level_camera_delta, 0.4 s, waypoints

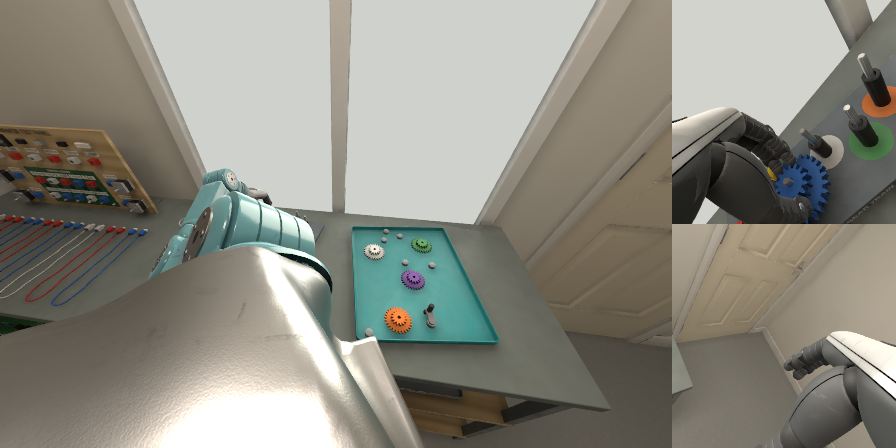R 408 72 -62, 0 100 0, 95 0 32, 96, tips 15 -12 123, 21 106 124, 4 106 125. L -271 524 638, 1 100 -1, -34 -1 -94, 33, tips 15 -23 124, 24 -71 125, 6 -71 125. Base. Head 71 42. Camera 577, 0 66 75, 100 0 0

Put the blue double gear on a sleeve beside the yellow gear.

R500500500 L500498500500500500501t500501500i500499500m500499500 B500500500
